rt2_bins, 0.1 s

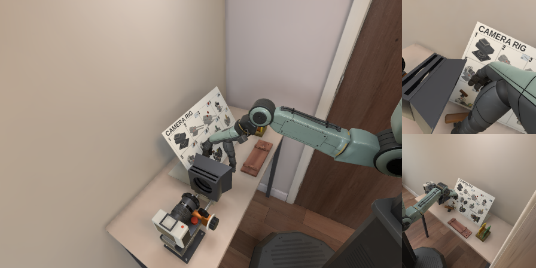R 245 402 150, -20 14 -97, 62 78 -2, 103, tips 19 -5 149, 27 116 150, 5 118 150, -16 119 145. Base. Camera -256 440 704, 78 3 -63, -4 -99 -10

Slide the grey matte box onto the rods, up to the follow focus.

0 125 129 117 128 127 127 25 128 128 128 128 129 128 128 126 128 128 128 128 128 128 128
